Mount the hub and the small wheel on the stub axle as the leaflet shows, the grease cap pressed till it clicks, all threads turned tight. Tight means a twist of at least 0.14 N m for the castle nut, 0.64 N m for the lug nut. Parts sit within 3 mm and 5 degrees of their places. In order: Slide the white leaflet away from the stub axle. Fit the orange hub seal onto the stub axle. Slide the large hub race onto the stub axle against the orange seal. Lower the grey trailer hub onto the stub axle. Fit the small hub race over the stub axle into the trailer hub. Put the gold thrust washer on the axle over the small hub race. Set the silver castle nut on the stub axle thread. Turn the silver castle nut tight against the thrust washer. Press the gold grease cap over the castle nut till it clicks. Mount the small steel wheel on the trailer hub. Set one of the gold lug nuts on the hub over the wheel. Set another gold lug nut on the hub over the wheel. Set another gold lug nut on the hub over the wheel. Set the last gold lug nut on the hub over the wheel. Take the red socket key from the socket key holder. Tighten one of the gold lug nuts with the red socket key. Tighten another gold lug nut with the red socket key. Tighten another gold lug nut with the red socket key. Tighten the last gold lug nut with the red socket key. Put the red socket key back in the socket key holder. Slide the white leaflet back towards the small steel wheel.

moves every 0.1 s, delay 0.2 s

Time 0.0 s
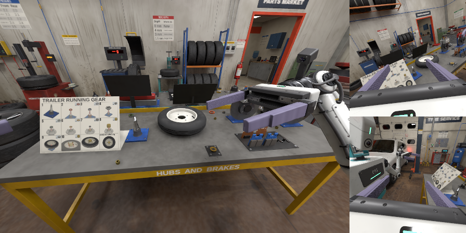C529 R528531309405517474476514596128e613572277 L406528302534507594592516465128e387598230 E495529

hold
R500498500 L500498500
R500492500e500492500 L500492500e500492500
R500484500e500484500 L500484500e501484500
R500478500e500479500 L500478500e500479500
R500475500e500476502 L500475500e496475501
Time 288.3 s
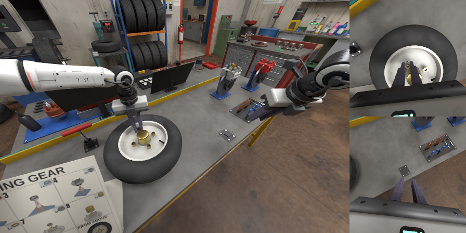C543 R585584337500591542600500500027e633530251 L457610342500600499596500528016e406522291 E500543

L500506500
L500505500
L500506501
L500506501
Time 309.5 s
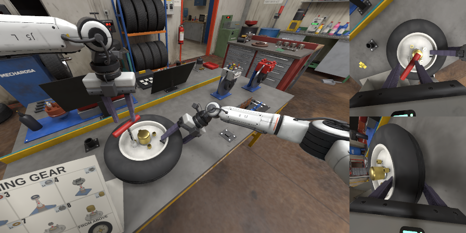C543 R494625335430571491570571508094e594559291 L454579327498600500600502498050e397507280 E500543

L502500494499527499500
L501500497499515499500
hold
hold
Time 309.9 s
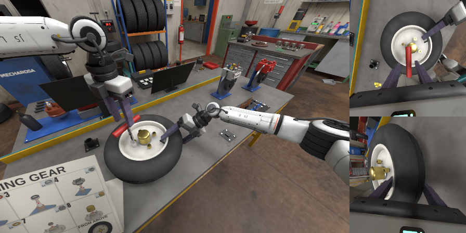C543 R494625335430571491570571508094e594559291 L455578324500600499588500452050e395509279 E500543

L501500500500500500500
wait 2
L501502501501501500500
L502506501501503501500
L502514501
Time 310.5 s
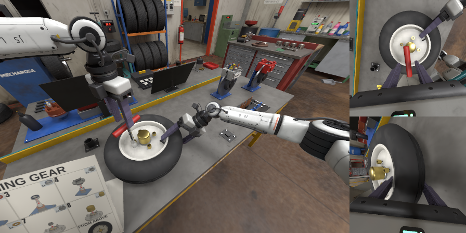C543 R494625335430571491570571509094e594559291 L455578324500600499587499450050e395509279 E500543

L502520502500501500500
L501518501
L500513500
hold
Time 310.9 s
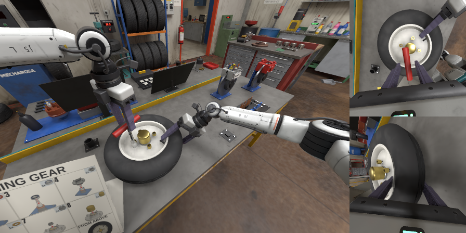C543 R494625335430571491570571509094e594559291 L455584324499600500585500448050e395511281 E500543

hold
hold
L501500501501500500460
L501500501500500500460
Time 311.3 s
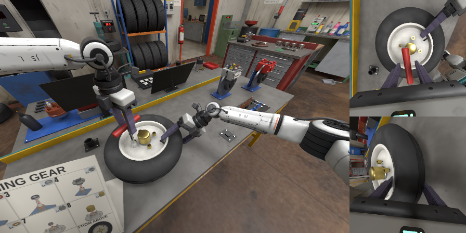C543 R494625335430571491570571509094e594559291 L455587324500600500585500448050e395513281 E500543

L500500500500500500460
L500500500500500500462
hold
hold
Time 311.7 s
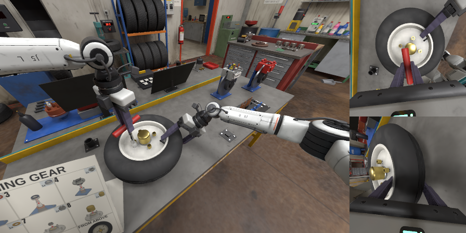C543 R494625335430571491570571509094e594559291 L455587324500600500585500448022e395513281 E500543

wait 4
L500500500500516500500
L500500500500533500500
L500500500500538500500e500502501
L500500501500538500500
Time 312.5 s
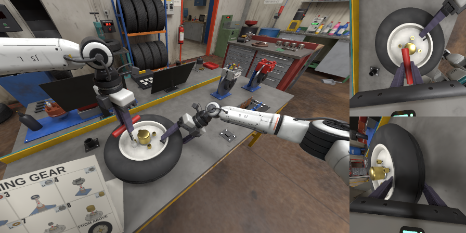C543 R494625335430571491570571509094e594559291 L455587324500600500580500440021e394514281 E500543

L501500501500538500500
L501500501501536500500
L501500500501527500500
L500500500501517500500
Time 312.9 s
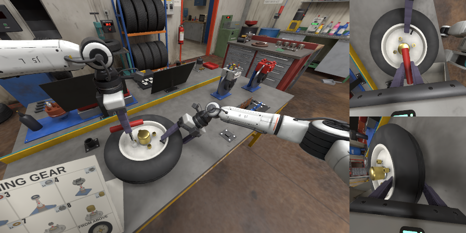C543 R494625335430571491570571509094e594559291 L455587324500600500533500406021e394515281 E500543

L500500501500513500500
R500500500500500500500 L500500500500499500500
hold
hold
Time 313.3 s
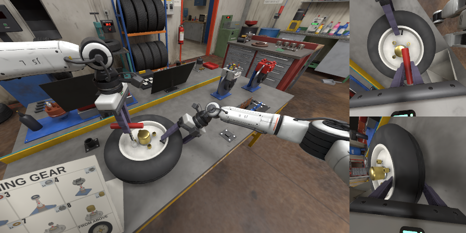C543 R494625335430571491571570509094e594558291 L455587324500600500502500400021e394517282 E500543

hold
hold
L501500500500516500500
L501500500500532500500
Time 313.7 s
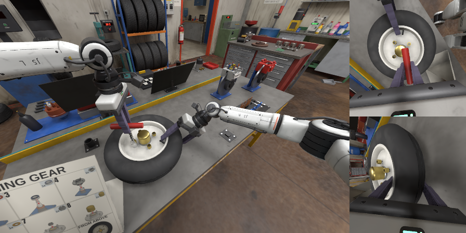C543 R494625335431571491571570509094e594558291 L455587324500600500507500400021e393517281 E500543

L500500500500538500500
L500500500500538500500
L500500500500537500500e500501500
L500500501500537500500
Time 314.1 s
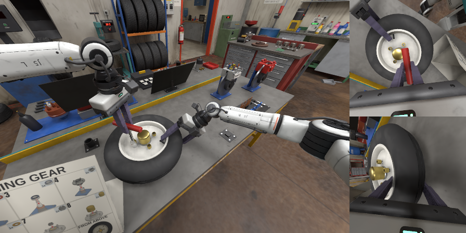C543 R494625335430571491571570509094e594558291 L455587324500600500456500410021e393519282 E500543

L501500501500538500500
L501500500500536500500
L501500500500527500500
L500500500500518499500
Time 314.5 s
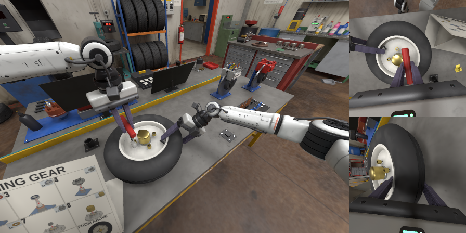C543 R494624335430571491571570509094e594558291 L455587324499600500418500443021e393519282 E500543

L500500500500513499500
L501500500500512500500
L501500500500512500500
L500500500500512499500
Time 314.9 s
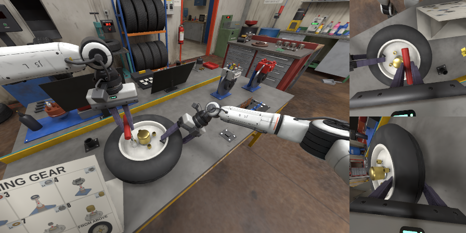C543 R494624335430571491571570509094e594558291 L455587324499600500405499470021e393521282 E500543

L500500500500512499500e499498499
L501500500500513500500
L501500500500513500500
L501500500500512500500
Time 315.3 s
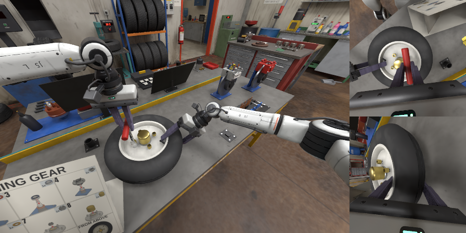C543 R494625335430571491571570509094e594559291 L455587324499600500401499488021e393521282 E500543

L500500500500512499500
L500500500500514499500
L501500500500523499500
L501500501500531500500
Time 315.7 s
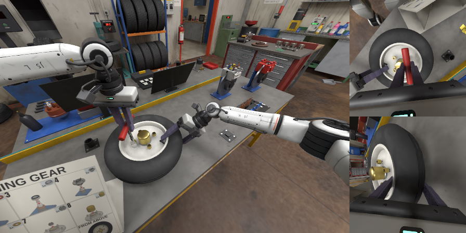C543 R494625335430571491571570509094e594558291 L455587324500600500400500508021e393522282 E500543

L501500501500526500500
L500500500500517499500
L500500500500513499500
L501500500500512499500
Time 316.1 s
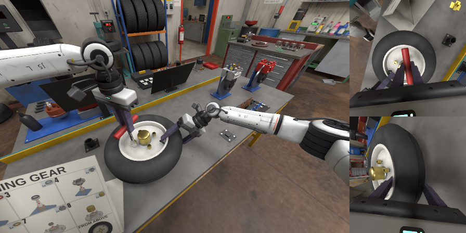C543 R494625335430571491571570509094e594558291 L455587324499600500410499544021e393523283 E500543

L501500500500512500500e500497499
L501500500500512500500
L501500500500507499500
L500500500500502499500
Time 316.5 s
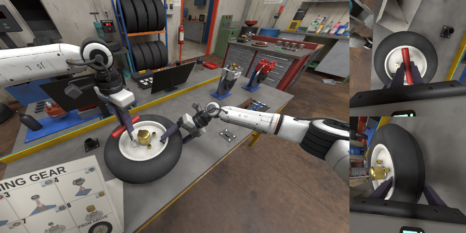C543 R494625335430571491571570509094e594558291 L455587324499600500419499559021e393522283 E500543

hold
hold
L501500500500500500540
hold
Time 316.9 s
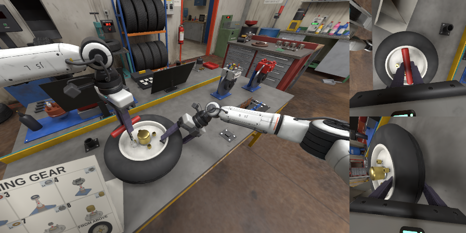C543 R494624335430571491571570509094e594558291 L455587324499600500421499562021e393522283 E500543

hold
hold
hold
hold
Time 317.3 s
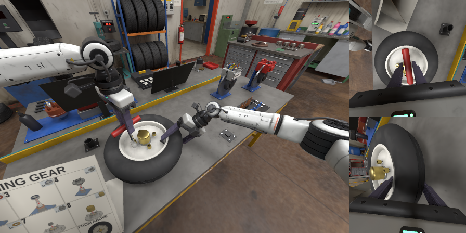C543 R494625335430571491571570509094e594558291 L455587324499600500421499562053e393522283 E500543

hold
hold
L499491501500496500500
L499474501500489500500
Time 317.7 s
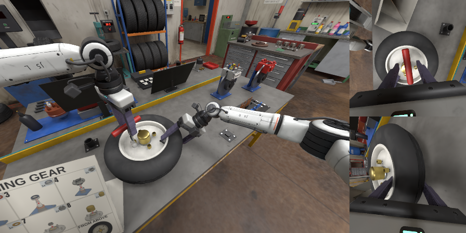C543 R494625335430571491571570509094e594558291 L455587324500600500421499562061e393522283 E500543

L500472501500478500500
L500485500500467500500
L500497501500459500500
L500501500500454500500e500493498
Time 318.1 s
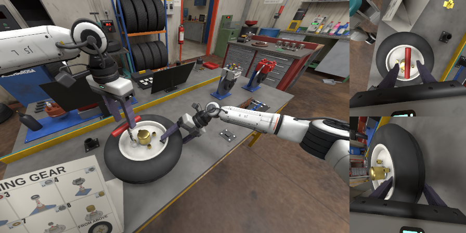C543 R494625335430571491571570509094e594558291 L455578325500600501406499533061e394518282 E500543

L500500500500450500500
L500500500501449500500
L500501500501450500500
L500500500500450499500e500493497
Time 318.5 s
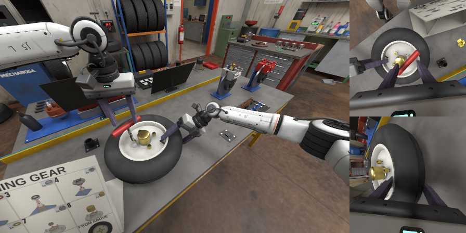C543 R494625335430571491571570509094e594558291 L455578325499600500405499470061e394516282 E500543

L500499500500449499500
L500500501500449500500
L500500501500450500500
L500500500501450500500e501492497
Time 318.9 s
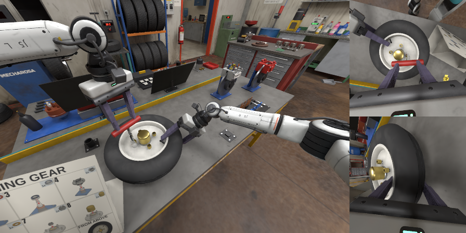C543 R494625335430571491571570509094e594558291 L455578325499600500461500408061e394513281 E500543

L500500500501449500500
L500500500500449500500
L500500500500450499500
L500500500501450500500e501491497
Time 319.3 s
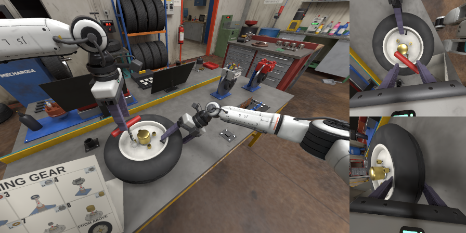C543 R494624335430571491571570509094e594558291 L455578325499600500537501407061e395510280 E500543

L500500500500449500500
L501500500500449500500
L500501500500450500500e502492497
L500500500501450500500
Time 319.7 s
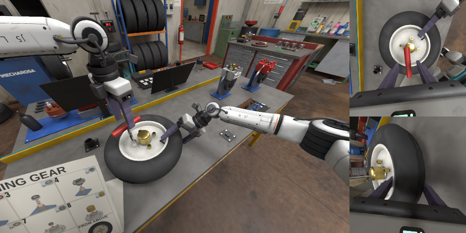C543 R494625335430571491571570509094e594558291 L455578325499600500591501459061e396508279 E500543

L500499500501449500500
L500500500500449500500
L500501500500450500500e504490497
L500500500500450500500
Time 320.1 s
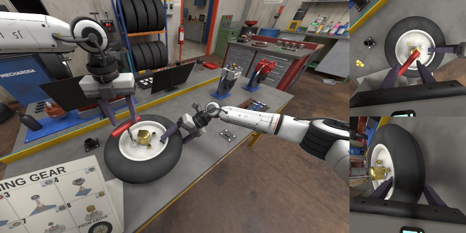C543 R494625335430571491571570509094e594558291 L455578324499600500597501526061e397505278 E500543

L500499500500450500500
L500500501501449500500
L500501500501449500500e505488495
L501500500500450500500
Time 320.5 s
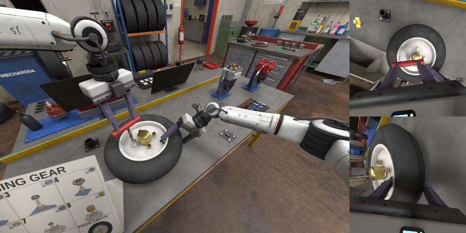C543 R494625335430571491571570509094e594558291 L455578325499600500543500590061e399500277 E500543

L500499500500456500500
L500500500500467500500
L500500500500480500500
L500500501500492500500
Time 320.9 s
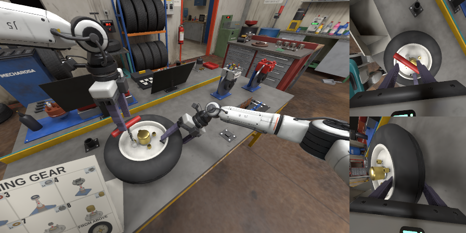C543 R494625335430571491571570509094e594558291 L455578324500600500479500598061e401495275 E500543

hold
hold
hold
L500508499500500499500
L500517499
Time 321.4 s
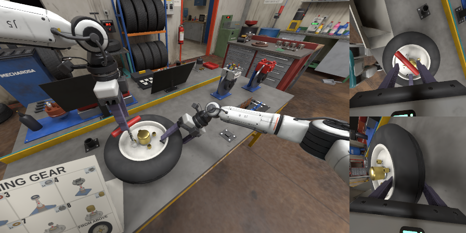C543 R494625335430571491571570509094e594558291 L455578325500600500472500596061e401495275 E500543

L500521500
L501520500500502500460
L500513499500512500460
L499504500500524500460
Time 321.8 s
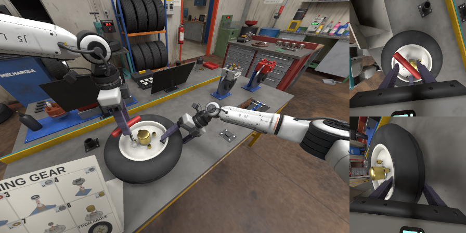C543 R494625335430571491571570509094e594558291 L455586324500600500473500596061e401498277 E500543

L500500500500537500460
L501500500500548500490e497508503
L500500500500553500490
L500500500499554500490
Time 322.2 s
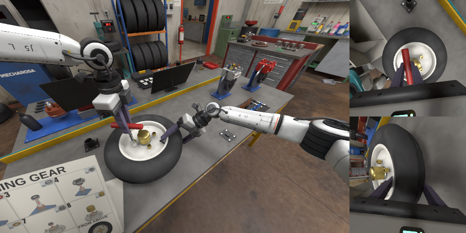C543 R494625335430571491571570509094e594558291 L455587324500600500516500599022e399501278 E500543

L500500500499554500490
L500501500500554500477e497507502
L500501500500554500500
L500501500500554500500
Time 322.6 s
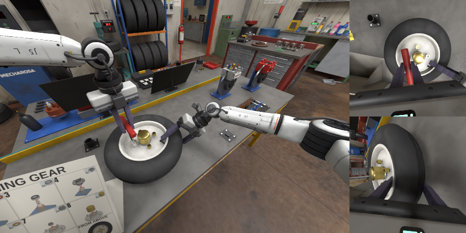C543 R494625335430571491571570509094e594558291 L455587324499600499589501546022e397506279 E500543

L500501500500554500500
L500501500499554500500
L500501500499554500500e498506501
L500501500499554500500
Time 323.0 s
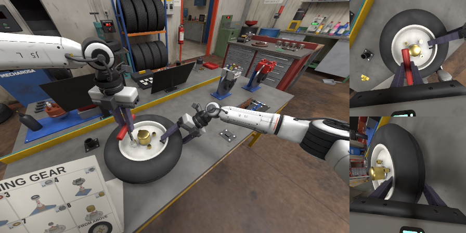C543 R494625335430571491571570509094e594558291 L455587324498600499594501466021e396510281 E500543

L500501500499554500500
L500501500499553500500e497506501
L499501500499553499500
L500501500499552500500
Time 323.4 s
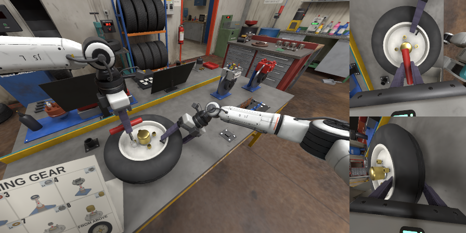C543 R494625335430571491571570509094e594558291 L455587324498600500539501408021e395512281 E500543

L500501500499539500500
L500501500499525500500
R500500500500500500500 L500500500500494500500
hold
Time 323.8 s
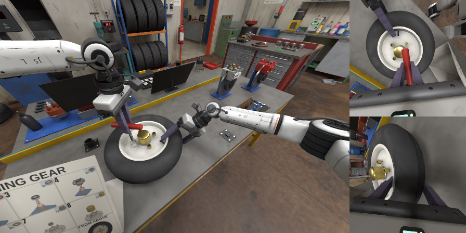C543 R494625335430571491571570509094e594558291 L455587324498600501484500401021e394515281 E500543

hold
hold
hold
L500500500500509500500
L500500500500519500500
